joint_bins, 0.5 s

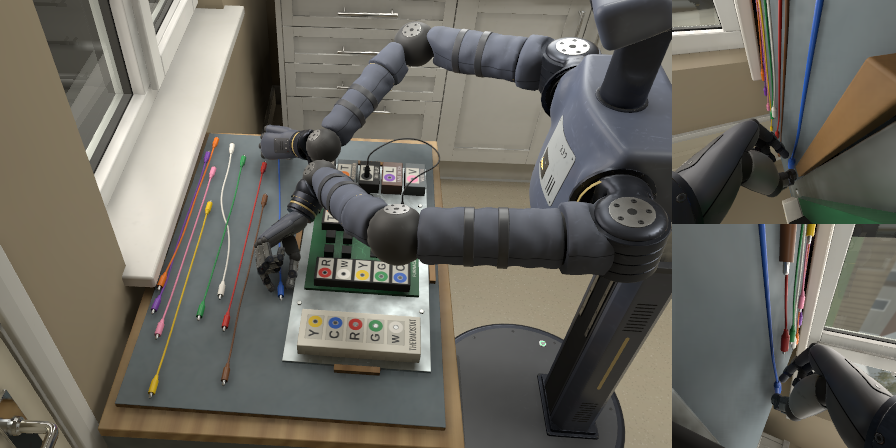R joints 83 30 -108 83 23 -85 44, 667 -290 26, 10 -82 -56, 99 12 0, 9, tips 15 30 125, 15 64 126, 6 43 74, -10 40 66, -21 39 59. L joints 83 -1 -111 63 43 -109 59, 606 126 28, -20 81 -55, -97 -24 0, 9, tips 15 -30 124, 15 -64 126, 6 -43 75, -10 -40 66, -22 -39 59. Torso joints 638. Base. Camera 445 889 977, 5 -70 -71, -100 -8 1

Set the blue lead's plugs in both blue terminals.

121 123 127 117 124 134 130 0 128 131 128 129 123 128 128 128 128 128 128 128 128 128 128 120 123 126 115 124 135 126 0 128 123 128 129 132 128 128 128 128 128 128 128 128 128 128 127 128 128 128
